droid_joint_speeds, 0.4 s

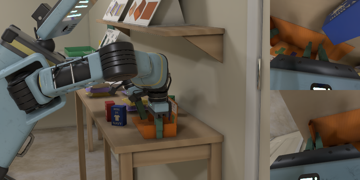R joints -30 139 60 108 104 -72 62, 512 -211 14, 1 1 -100, 4 100 1, 6. L joints 123 16 -84 106 74 -83 88, 502 -33 35, 27 -22 -94, 5 98 -21, 22. Torso joints 272. Base. Camera 115 -1609 461, 22 96 -20, 97 -23 -3

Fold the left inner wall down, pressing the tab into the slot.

[0.00, 0.00, 0.00, 0.00, 0.00, 0.00, 0.00, 0.95, 0.04, 0.30, 0.01, -0.08, 0.43, -0.29, -0.44, 0.80, 0.002, 0.000, 0.000, 0.000]
